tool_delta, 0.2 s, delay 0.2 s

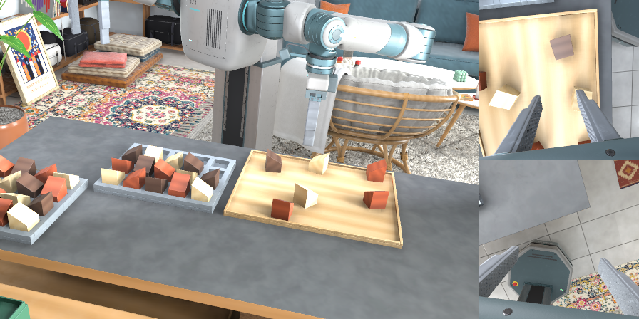R -408 363 1398, 0 100 0, -77 0 64, 128. L 207 493 1081, 0 100 0, 17 0 99, 56. Base. Camera 620, 3 47 88, 100 -7 0

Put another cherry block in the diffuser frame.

R500500500 L376531507500500497500 B500500500
